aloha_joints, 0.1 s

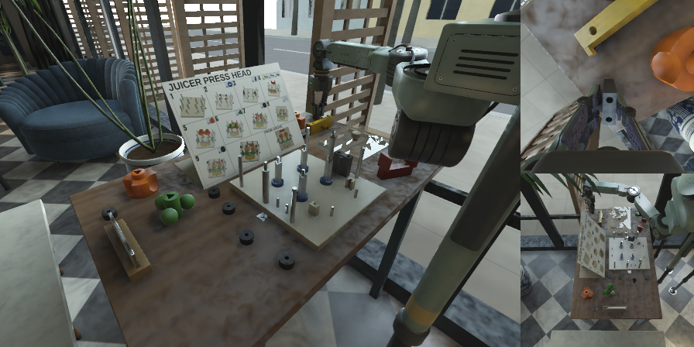R joints 65 98 -95 56 -81 91 24, 761 -398 41, 0 0 -100, 55 84 0, 22. Torso joints 611. Base. Camera 101 507 422, 64 -55 -54, -66 -75 -1
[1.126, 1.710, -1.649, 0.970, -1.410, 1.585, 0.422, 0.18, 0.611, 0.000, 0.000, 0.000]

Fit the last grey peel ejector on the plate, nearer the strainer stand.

[1.125, 1.715, -1.647, 0.968, -1.407, 1.590, 0.421, 0.10, 0.611, 0.000, 0.000, 0.000]
